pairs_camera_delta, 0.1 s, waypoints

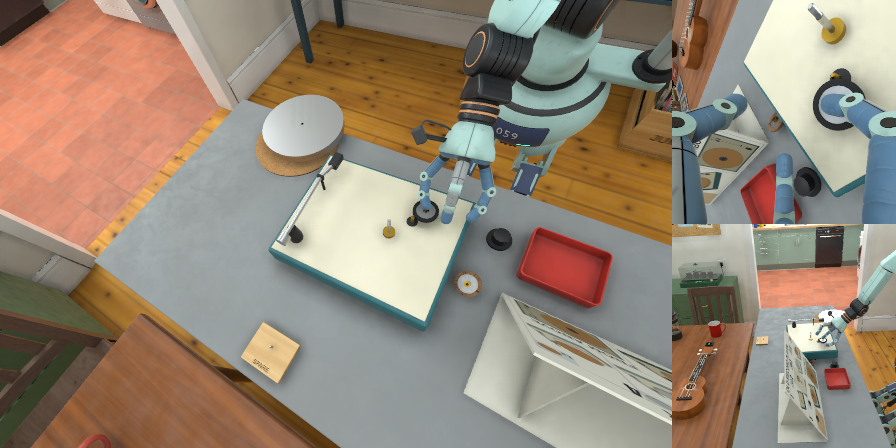R 199 -24 557, -19 94 29, 37 -20 91, 75, tips 0 -46 147, 39 23 146, -39 23 146. Base. Camera 625, -15 -46 -87

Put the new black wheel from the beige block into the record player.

position x=+1 y=+4 z=+7 grip=-1 thumb thumb_x=+0 thumb_y=+0 thumb_z=+0 index index_x=+0 index_y=+0 index_z=+0 middle middle_x=+0 middle_y=+0 middle_z=+0 | base forward=+0 left=+0 turn_left=+0.0
